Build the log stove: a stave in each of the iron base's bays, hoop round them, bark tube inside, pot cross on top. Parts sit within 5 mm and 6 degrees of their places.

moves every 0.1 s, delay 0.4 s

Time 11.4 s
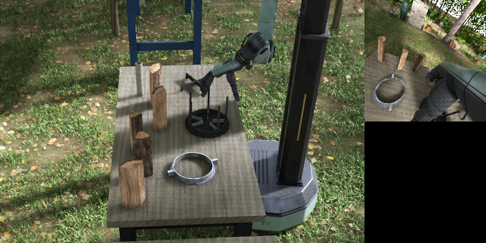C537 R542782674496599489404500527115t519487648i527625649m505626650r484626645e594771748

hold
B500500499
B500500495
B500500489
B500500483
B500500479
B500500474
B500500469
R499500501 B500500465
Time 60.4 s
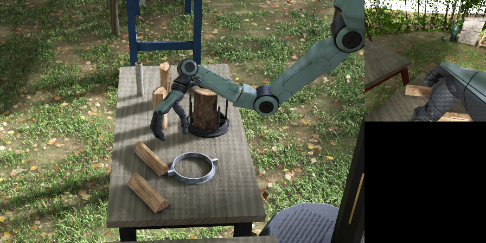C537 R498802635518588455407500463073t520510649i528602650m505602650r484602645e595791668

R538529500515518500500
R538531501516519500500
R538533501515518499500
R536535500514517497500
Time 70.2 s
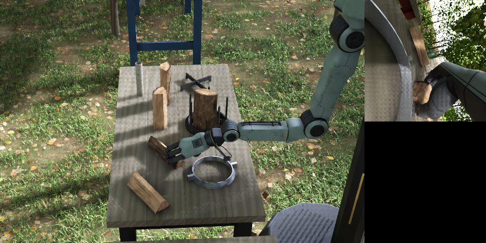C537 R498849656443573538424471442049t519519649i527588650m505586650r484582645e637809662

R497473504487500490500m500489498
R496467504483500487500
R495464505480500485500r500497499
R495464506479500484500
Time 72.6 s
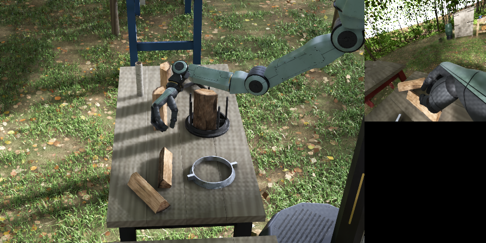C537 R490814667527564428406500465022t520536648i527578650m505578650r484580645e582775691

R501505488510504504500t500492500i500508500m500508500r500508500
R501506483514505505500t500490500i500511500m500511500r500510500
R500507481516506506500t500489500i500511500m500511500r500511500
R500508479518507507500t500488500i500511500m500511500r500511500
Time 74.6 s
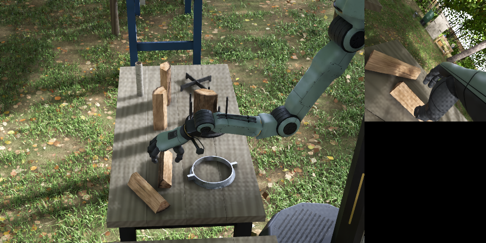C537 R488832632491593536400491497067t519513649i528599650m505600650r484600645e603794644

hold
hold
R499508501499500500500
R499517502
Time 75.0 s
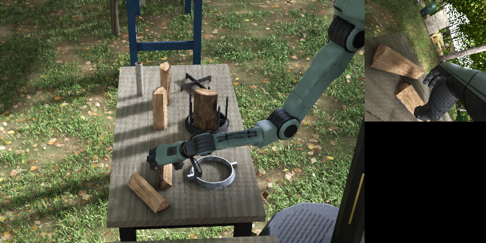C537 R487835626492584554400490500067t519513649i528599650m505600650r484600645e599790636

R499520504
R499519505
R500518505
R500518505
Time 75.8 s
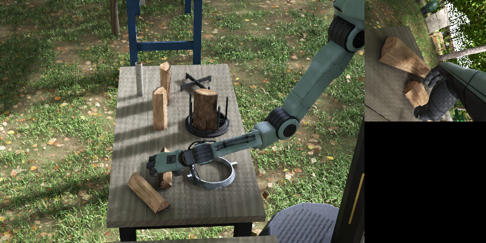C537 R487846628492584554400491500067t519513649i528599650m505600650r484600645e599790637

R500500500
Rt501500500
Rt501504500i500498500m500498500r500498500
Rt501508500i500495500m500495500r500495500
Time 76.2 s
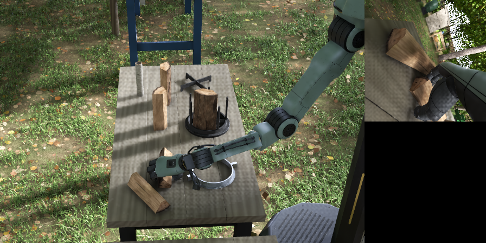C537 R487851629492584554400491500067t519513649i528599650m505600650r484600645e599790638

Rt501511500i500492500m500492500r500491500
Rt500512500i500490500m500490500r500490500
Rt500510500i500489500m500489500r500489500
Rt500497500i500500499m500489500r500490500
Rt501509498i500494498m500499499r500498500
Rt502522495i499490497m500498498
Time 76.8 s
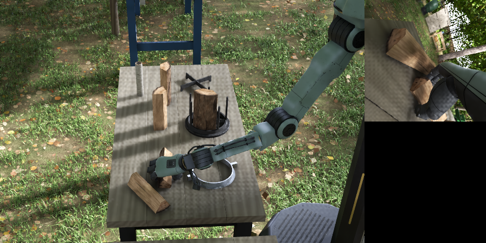C537 R487851629492584554400491500054t519520649i528594650m505594650r484593645e599790638

Rt503533493i499485498m500497498
Rt502530493
Rt502529493i500481497m500491498r500499500
Ri500479496r500498500
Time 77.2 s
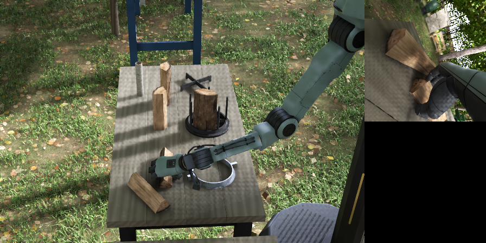C537 R487851629492584554400490500051t519520649i528590649m505589650r484585645e599790638

Rt502527494r500495499
R500499500499501500500
R500492501495501500500
R499483503490500500500
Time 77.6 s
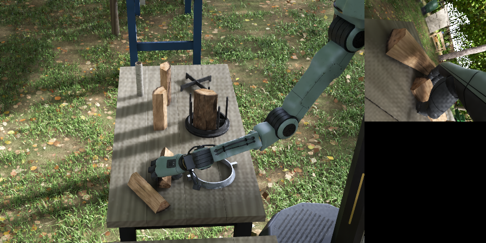C537 R487851629492584554400490500048t520524648i527592650m505591650r484586646e599790638

R500475505484500500500
R500469506479500500500t501529493m501492498
R500467506476500500500
R500467507474500500500
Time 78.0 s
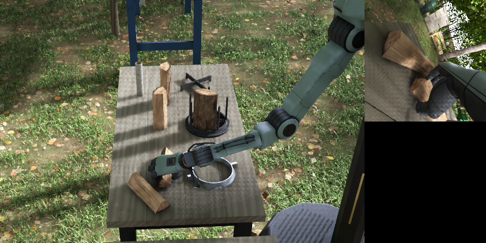C537 R487848630492588547400490502048t520523649i527592650m505590650r483585645e600792640

R500469510473500499500
R499470512473500500500
R500474513473500500500
R500478513473500500500
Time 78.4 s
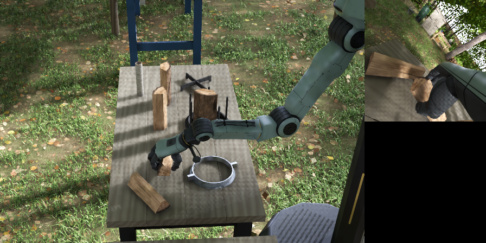C537 R487835631492599514401491505048t520523649i528592650m505590650r483585645e603796649

R499482514473500500500
R500485515473500499500
R500490515473500499500
R500494514473500500500
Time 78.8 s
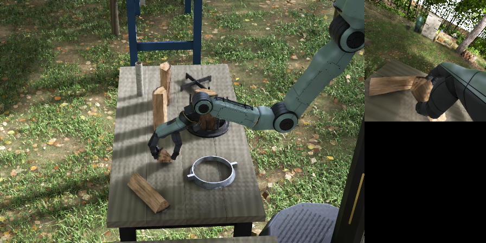C537 R487823634491596473401493508048t520523649i528592650m505590650r483585645e604797659

R500498513474501500500
R500501511476501500500t500529493
R500503508481500500500
R500504505487500500500
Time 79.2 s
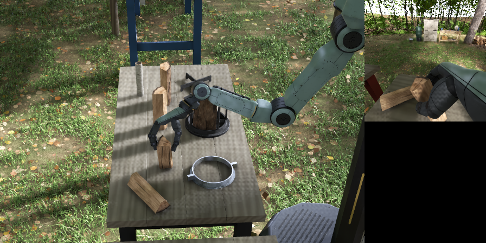C537 R487817639492577437400497509048t520523649i528591650m505590650r483584645e605797668

R500503502493500500500
hold
hold
hold
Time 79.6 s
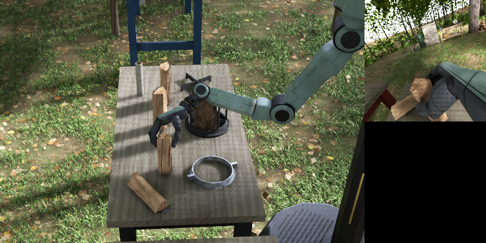C537 R487817642491556417401499510048t519523648i528591650m505590650r483585645e606798673

R500500500500500500500
hold
hold
Rt502528493
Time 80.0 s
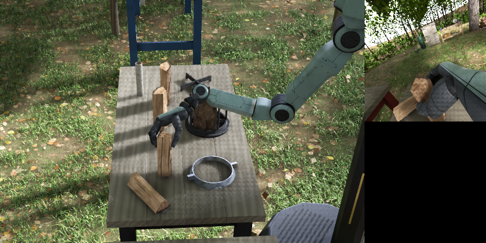C537 R487817642491554416401499510048t519523648i528591650m505590650r483585645e606797673

Rt501519496i499487498m500494498r501498500
Rt500504500i500497500m500499500r500499500
Rt500499500i500501500m500501500r500501500
hold
Ri500501500m500501500r500502500
Rt499500500i500501500m500501500r500502500
Rt500497500i500504500m500504500r500504500
Rt500492500i500508500m500507500r500510500
Rt501490500i500509500m500510500r500514500
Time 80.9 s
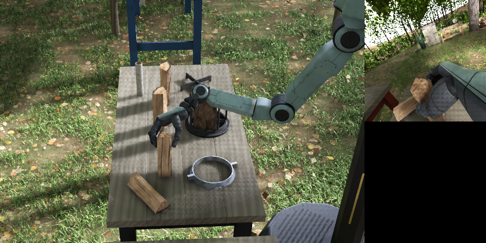C537 R487817642491554416401499510052t519521649i528593650m505591650r483586645e606798673

Rm500507500r500512500
Ri499502500
Ri499499500
R500499500501501500500
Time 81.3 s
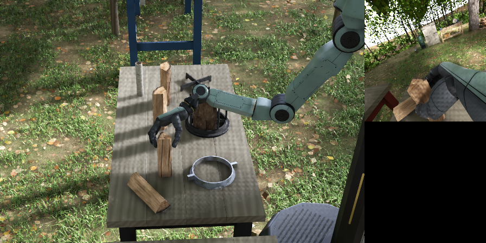C537 R487817642491554416401500510062t519516649i528599650m505596650r483593645e606798673

R501496498503506499500
R502491496504510498500
R502486495506514498500
R502484494507515498500
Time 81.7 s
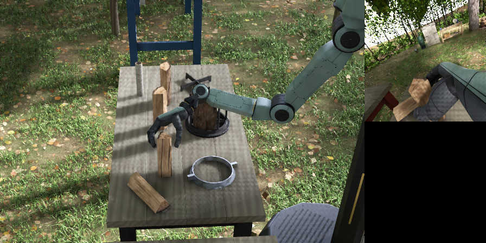C537 R487817643491554416401500510072t519510649i527602650m505602650r483602645e606798673

R501487495506512499500
R500491497504508499500
R500496499
R500499500500501500500
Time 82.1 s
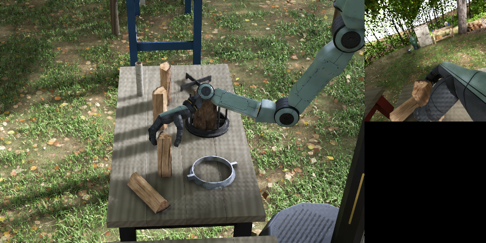C537 R487813641479561423404501527072t519510649i527602650m505602650r483602645e613801668

hold
hold
Rt500503500i500499500m500497500r500497500
Rt500506500i500495500m500494500r500494500
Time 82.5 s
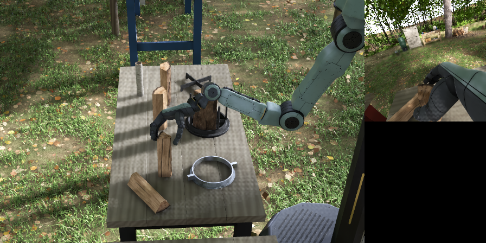C537 R487810640472565429407501537072t519510649i527602650m505602650r483602645e614802666

Rt500510500i500492500m500491500r500491500
Rt500511500i500489500m500489500r500489500
Rt500511500i500489500m500489500r500489500
Rt500510500i500489500m500489500r500490500
Rt500497500i500498500m500500499r500495500
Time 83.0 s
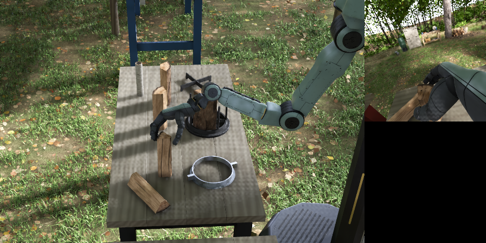C537 R487810640472564429407500538065t520514649i527599650m505598650r483598645e614802666

Rt500507499i500496499m500498499r501500500
Rt501520496i500491498m500496498r501499500
Rt502531493i500485497m500492498r500497499
R500497500
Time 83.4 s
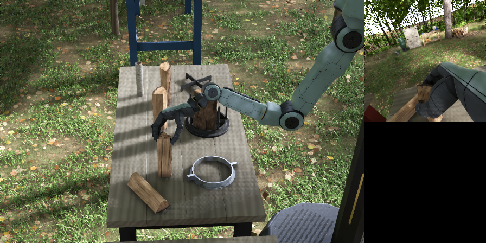C537 R487810640472564429407500537048t520520649i527588651m505588651r483586645e614802666

R501487503t502531493i500482496m500489498r500496499
R501476510500499500500
R503471524500497500500
R505471537500495500500
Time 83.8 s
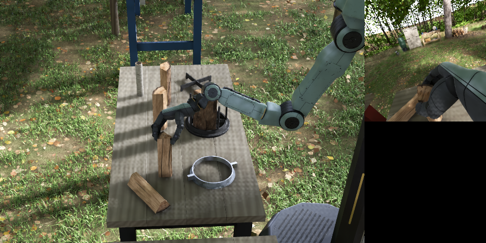C537 R487810640472564429407500537047t520522649i527588650m505589650r484586645e614802666

R506472545500495500500
R506474547500495500500
R506475547500494500500
R506476546500494500500
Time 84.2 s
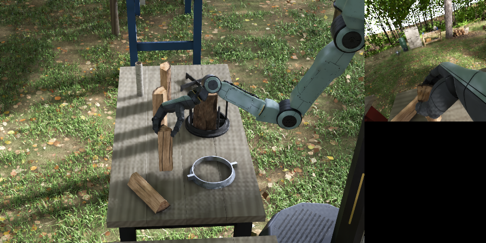C537 R488800648474564428406501535046t520523649i527588650m505588651r484586645e610800671

R506477547500495500500
R506477547500495500500
R506477547500495500500
R506477547501495500500
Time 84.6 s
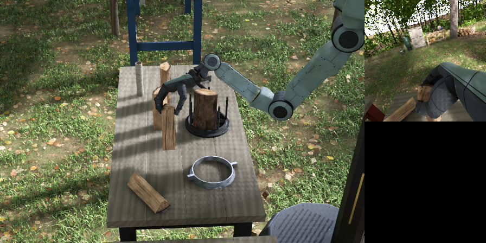C537 R491789668480565426404500527046t520522649i527588650m505588651r484586645e604795682

R507478546501495500500
R508478546500495500500
R510479547500494500500t500530493m501489497
R512481547500494500500
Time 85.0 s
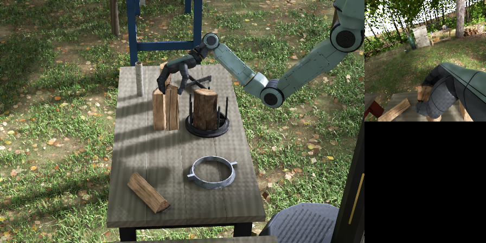C537 R494779689485564425402500519046t520522649i527588650m505588651r484586645e598787695

R517485545500495500500
R525490540501495500500
R534498529501495500500
R536505518500496499500
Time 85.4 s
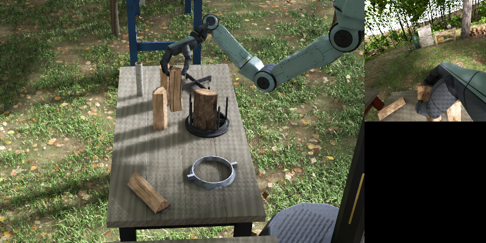C537 R498770710492565424401500511046t520522649i527588650m505588651r484586645e594776710

R530507508500497499500
R520506502
R509503500
hold
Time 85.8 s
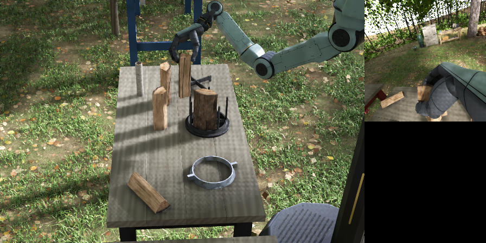C537 R511767725497565424400500503046t520522649i527587650m505588651r484586645e599774718

hold
R504504501501500501500
R508511501
R505523500501500501500
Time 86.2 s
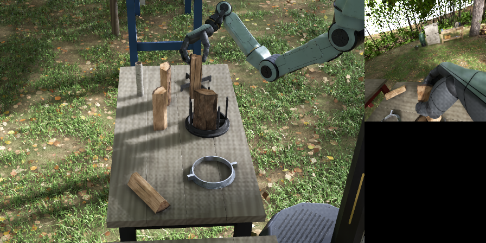C537 R518769727499565424400501502046t520522649i527587650m505588651r484586645e602776718

R501534500
R499540500
R498541500
R499535500
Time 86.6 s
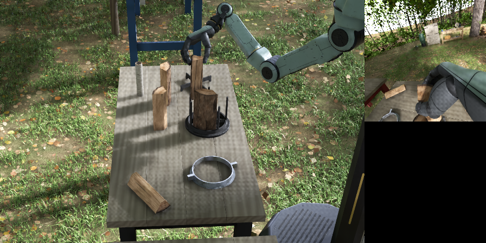C537 R520773727498566425400499502046t520522649i527587650m505588651r484586645e604779717

R500529500500500500500
R500523500
R500519500
R501516500
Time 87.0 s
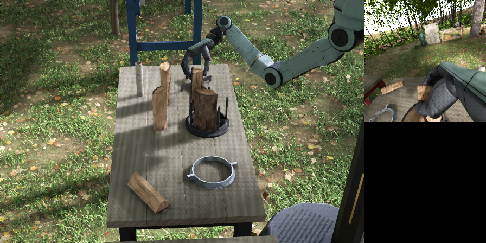C537 R520791727499566425400499501046t520522649i527587650m505588651r484586645e607784713

R501515500
R502513500
R502510500
R501506500
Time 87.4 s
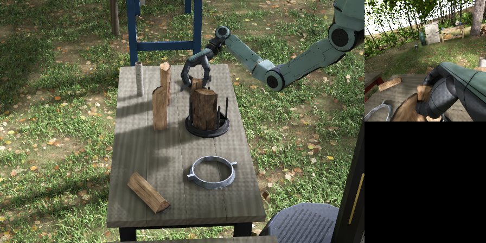C537 R520801727499566425400499501046t520522649i527587650m505588651r484586645e608785712

hold
hold
Rt500523495i500487497m500492497r500498500
Rt500508499i500495499m500497499r500499500
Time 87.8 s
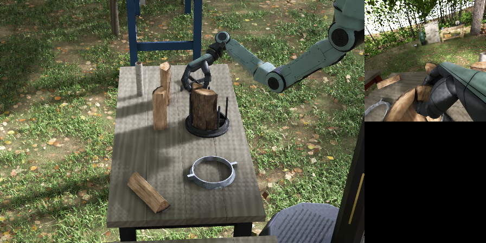C537 R520807727499566425400499501046t520522649i527587650m505588651r484586645e609786711

Rt500499500i500501500m500501500r500501500
hold
Ri500501500m500501500r500501500
Rt500500499i500501500m500501500r500501500
Rt500498500i500503500m500503500r500503500
Rt500494500i500507500m500506500r500508500
Rt500492500i500509499m500508499r500511500
Rt500491500i500510500m500509499r500512500
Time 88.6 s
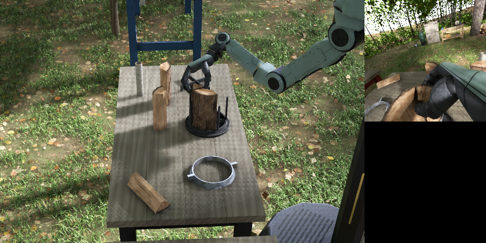C537 R520807727499566425400499501051t520520649i527590650m505590651r484587645e609786711

Rt500495500i500506500
hold
hold
hold
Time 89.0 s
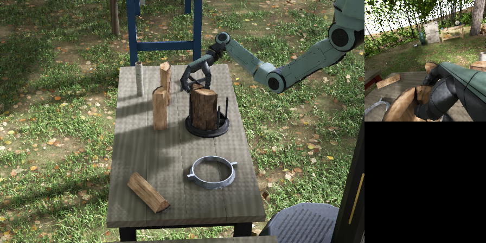C537 R520807727499566425400499501067t520512649i527599650m505598650r484598645e609786711

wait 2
R500498501
R500489504
R500478507
R500469510
R500466509
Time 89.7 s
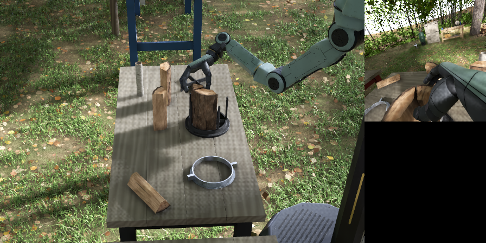C537 R520807727499566425400499501072t520510649i527601650m505602650r484602645e609786711

R495470497503498500500
R489478481505495500500
R483493465507493500500
R480506454509493501500
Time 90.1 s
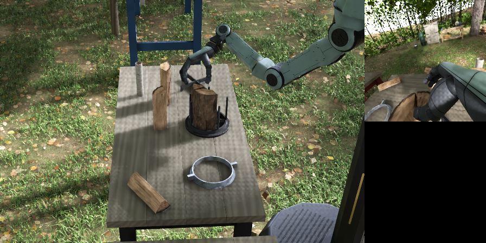C537 R520794731498566425400499501072t520510649i527601650m505602650r484602645e607782715

R480512450510493501500
R481514450510493501500
R481514450509493501500
R481515450509493502500
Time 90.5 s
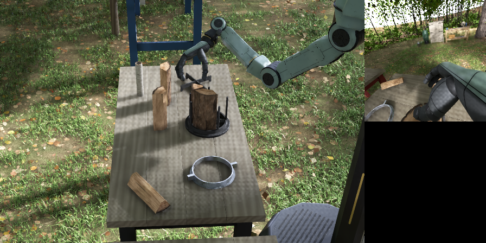C537 R514791717504574433400499492072t520510649i527602650m505602650r484602645e601782709

R482515451509493502500
R482515451509493503500
R482516450509493503500
R482516450509493503500
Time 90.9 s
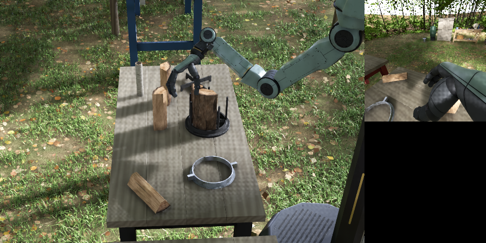C537 R505798696510583446402500481072t520510649i527602650m505602650r484602645e597786697

R481516451509493503500
R482516451509493504500
R482516450508493504500
R482516451508493504500
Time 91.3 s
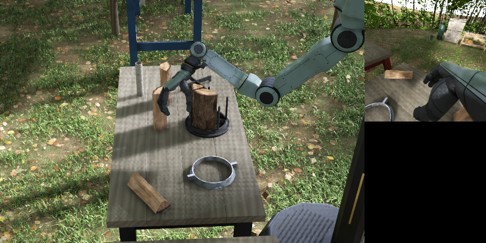C537 R497805674513591460405500470072t520510649i527602650m505602650r484602645e593787684

R482516451508493504500
R483517451508493505500
R483517451508493505500
R483517451508494505500
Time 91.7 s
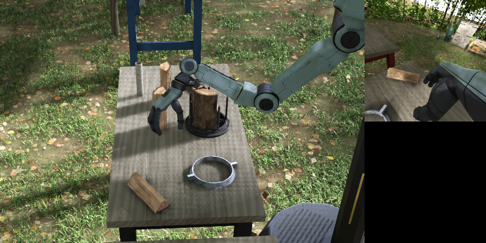C537 R489813652512596474409500459072t520510649i527602650m505602650r484602645e588786673

R482518452508494506500
R483520452508493506500
R483522454507493506500
R484525458506494506500
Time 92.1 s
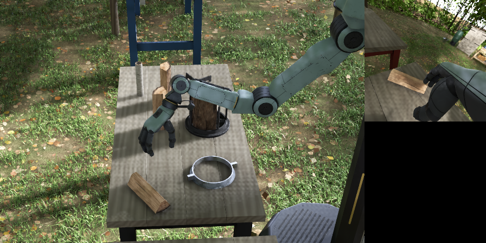C537 R480820631508599488414501449072t520510649i527602650m505602650r484602645e583782661

R490529472504496504500
R495531486502499503500
R498526496500500502500
R499518501
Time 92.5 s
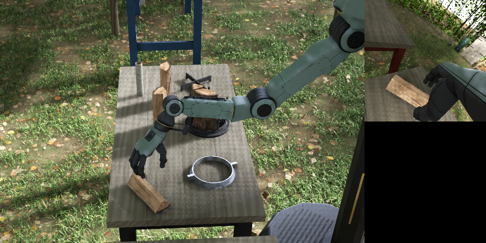C537 R473831611501600500420501440072t520510649i527602650m505602650r484602645e578774649

R499508502
R500502501
hold
hold
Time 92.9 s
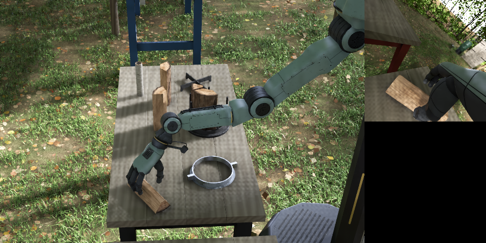C537 R471842607499600502421500439072t520510649i527602650m505602650r484602645e576771646

R509497508
R518495515
R523496518
R525494519
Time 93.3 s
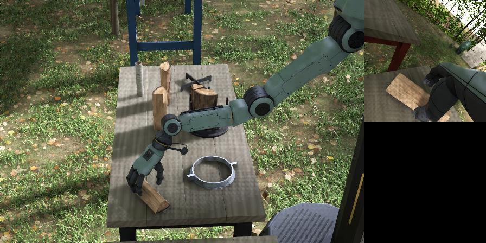C537 R471843607499600501421500439072t520510649i527602650m505602650r484602645e576772647

R529494523
R533495526
R537497529
R538499530
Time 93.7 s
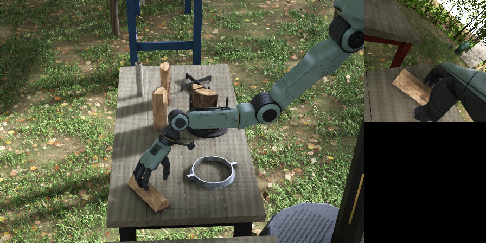C537 R480840614498600501421499439073t520510649i527602650m505602650r484602645e587784651

R531496523
R519491514
R511490504502501502500
R507491496503502506500
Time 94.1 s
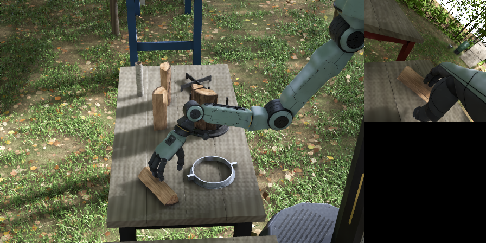C537 R496838626498600501420499439073t520510649i527602650m505602650r484602645e602796657

R504493486505503511500
R502494477507504516500
R501495472509504518500
R500495470510503519500
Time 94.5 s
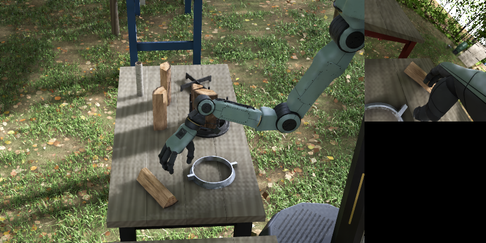C537 R502834629493600503420496441072t520510649i527602650m505602650r484602645e610800658

R500496470510502519500
R500497473510501518500
R500498479508501514500
R500498485506500509500
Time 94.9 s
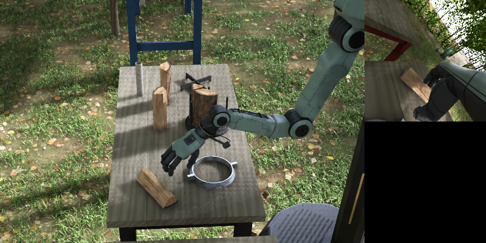C537 R501831618468593517419482444072t520510649i527602650m505602650r484602645e621804653

R500499492503500505500
hold
hold
hold
